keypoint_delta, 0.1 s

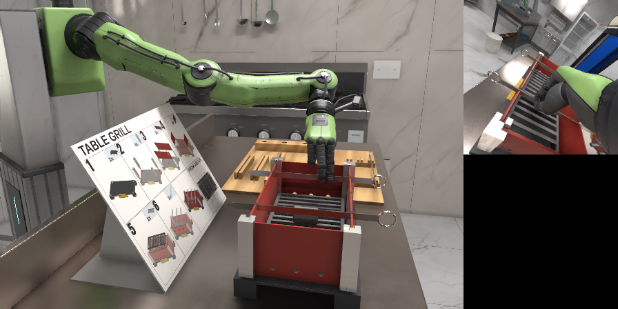R 199 313 833, 0 98 -18, -26 -18 -95, 1, tips 15 37 124, 24 52 126, 6 54 125, -10 41 57. Base. Camera 1318, -1 30 95, 100 2 0

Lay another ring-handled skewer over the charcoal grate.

R500500500501501505499499496t500497500i500506501m500503500r500500500
